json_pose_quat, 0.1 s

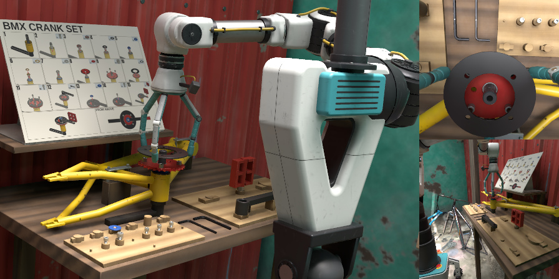R 548 -39 160, 0 -1 -100, 34 94 -1, 117, tips 0 -64 199, 56 33 199, -57 33 199. Base. Camera -675 800 531, 76 -61 -22, -60 -79 11
{"arm": {"position": [0.548, -0.039, 0.160], "rotation": [0.001, -0.171, -0.985, 0.004], "gripper": 0.117, "thumb": [0.000, -0.064, 0.199], "index": [0.056, 0.033, 0.199], "middle": [-0.057, 0.033, 0.199]}, "base": [0.000, 0.000, 0.000]}

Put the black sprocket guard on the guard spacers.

{"arm": {"position": [0.549, -0.039, 0.153], "rotation": [0.001, -0.170, -0.985, 0.004], "gripper": 0.102, "thumb": [0.000, -0.060, 0.199], "index": [0.050, 0.030, 0.200], "middle": [-0.051, 0.030, 0.200]}}
